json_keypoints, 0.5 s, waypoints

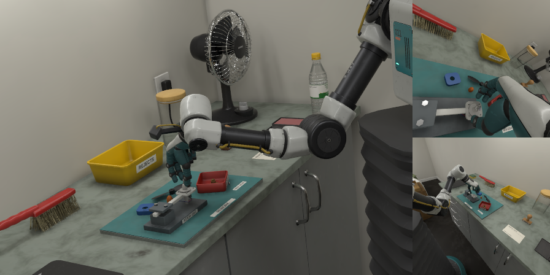R 552 -292 96, 1 0 -100, 30 -96 0, 35, tips 15 22 124, 26 71 125, 5 73 125, -10 42 58, -22 40 53. Base. Camera 709 1344 742, -13 -94 -31, -97 18 -14
{"arm": {"points": [551.6, -292.0, 216.5, 544.1, -265.4, 96.5, 560.5, -318.1, 96.5], "thumb": [15.4, 21.5, 124.4], "index": [25.7, 70.7, 125.5], "middle": [5.3, 72.7, 124.9], "ring": [-10.2, 41.6, 58.4], "little": [-22.1, 40.2, 53.2]}, "base": [0.0, 0.0, 0.000]}

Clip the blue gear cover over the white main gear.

{"arm": {"points": [579.5, -301.1, 239.0, 563.9, -269.9, 118.9, 596.6, -332.2, 119.1], "thumb": [15.3, 13.8, 124.2], "index": [23.8, 79.3, 125.2], "middle": [6.3, 79.2, 125.6], "ring": [-10.1, 41.0, 64.1], "little": [-21.5, 39.3, 58.2]}, "base": [-0.1, 0.0, 0.000]}
